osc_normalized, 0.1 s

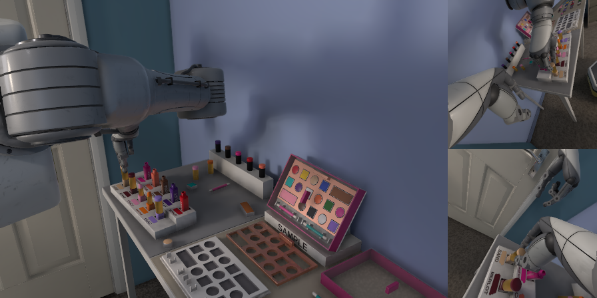R 478 332 89, 0 0 -100, 37 93 0, 5, tips 16 35 134, 17 65 135, 7 47 74, -11 43 66. L 524 501 161, 0 0 -100, -56 83 0, 14, tips 15 -29 135, 17 -73 135, 7 -47 80, -11 -43 71. Camera -79 -683 614, 64 66 -39, 71 -71 -3

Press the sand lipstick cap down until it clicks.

[0.000, 0.000, 0.000, 0.000, 0.000, 0.000, 1.00, 0.001, -0.012, 0.003, -0.001, 0.011, 0.004, 0.000, 0.000, 0.000, 0.000, 0.000, 0.000, 0.003, -0.004, -0.001, 0.000, 0.000, 0.000, 0.72, 0.000, 0.000, 0.000, 0.000, 0.000, 0.000, 0.000, 0.000, 0.000, 0.000, 0.000, 0.000]
